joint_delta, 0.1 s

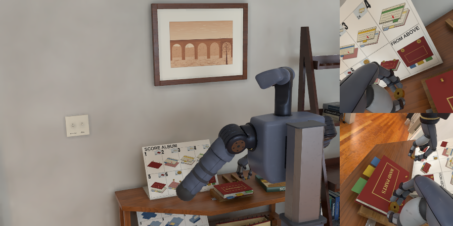R joints 59 38 -79 103 82 -54 -29, 456 -40 96, 0 -1 -100, 7 100 -1, 17, tips 16 29 124, 23 61 125, 6 62 125, -10 43 56, -22 42 51. L joints 20 35 -38 122 10 -92 57, 482 193 97, 0 0 -100, -97 -23 0, 17, tips 15 -30 124, 24 -62 125, 6 -62 125, -10 -43 56, -22 -42 51. Torso joints 729. Base. Camera -1315 901 886, 94 -27 -20, -28 -96 -3

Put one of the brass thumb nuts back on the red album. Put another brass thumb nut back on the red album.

R528417509362641394223485t500513496i499495499m500492497r500499500l500500500 L533422454473446450520485t500491498i499506498m500506498r500500500l501501501 T501 B500500500
